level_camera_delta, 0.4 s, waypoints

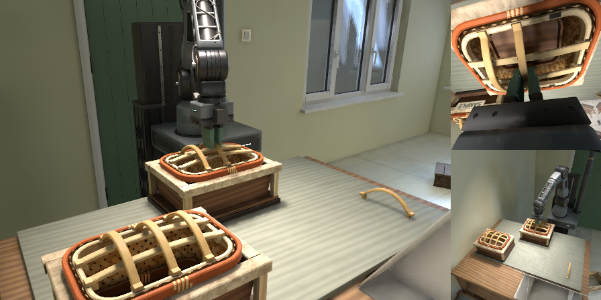R -33 274 869, 0 100 0, 82 0 57, 11. Base. Camera 455, 0 32 95, 100 0 0

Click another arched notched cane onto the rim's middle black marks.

R500512500501501500489 B500500500
